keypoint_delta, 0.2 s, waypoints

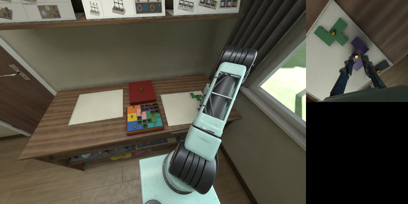R 436 675 554, 0 100 1, 93 0 -38, 29. Base. Camera 734, 0 77 64, 100 0 0

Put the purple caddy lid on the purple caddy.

R500511500 B500500500
